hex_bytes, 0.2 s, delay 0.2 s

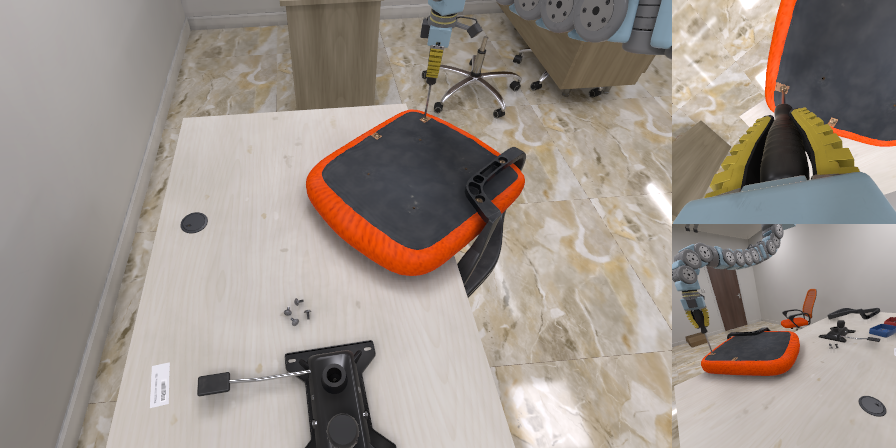R 250 621 1020, -1 100 0, -24 0 -97, 17. Base. Camera 854, -1 78 63, 100 2 0

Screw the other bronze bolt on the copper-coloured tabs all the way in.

8087FD8017FC7ECAFFF40800800800
